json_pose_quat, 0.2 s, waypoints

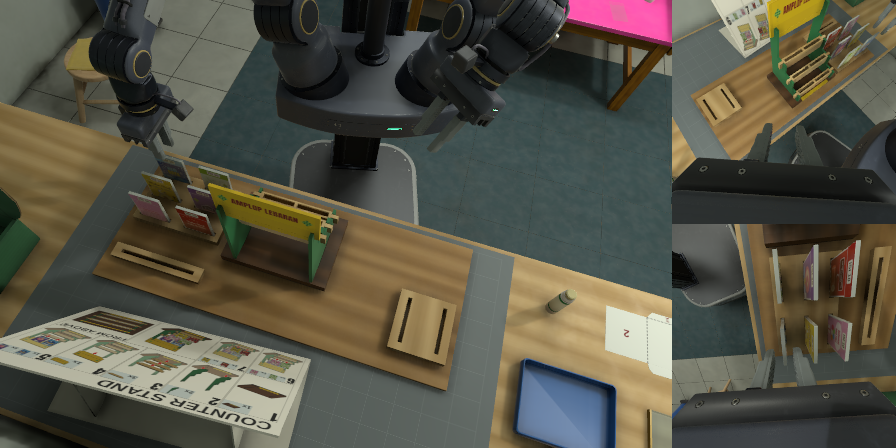R 361 -423 138, 0 0 -100, 97 -26 0, 24. L 410 71 274, 30 -47 -83, -84 -54 0, 31. Base. Camera 914 -93 874, -48 2 -88, -4 100 5
{"right": {"position": [0.361, -0.423, 0.138], "rotation": [0.003, -0.794, -0.608, 0.000], "gripper": 0.024}, "left": {"position": [0.410, 0.071, 0.274], "rotation": [0.140, 0.838, -0.460, 0.257], "gripper": 0.031}, "base": [0.000, 0.000, 0.000]}

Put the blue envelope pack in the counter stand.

{"right": {"position": [0.361, -0.423, 0.129], "rotation": [0.001, -0.794, -0.608, -0.001]}, "base": [0.000, 0.000, 0.001]}
